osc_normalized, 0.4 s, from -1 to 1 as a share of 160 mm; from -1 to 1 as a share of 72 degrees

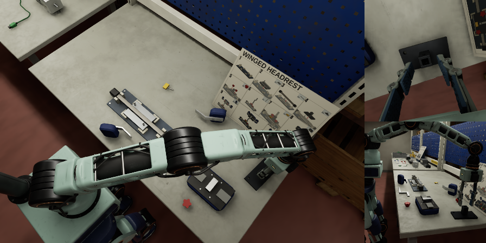R 562 -411 936, 0 0 -100, 99 -10 0, 54. Base. Camera 165 -324 1830, 33 30 -90, 68 -73 0

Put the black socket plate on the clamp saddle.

[0.004, 0.003, -0.208, 0.000, 0.000, 0.000, 0.22, 0.000, 0.000, 0.000]
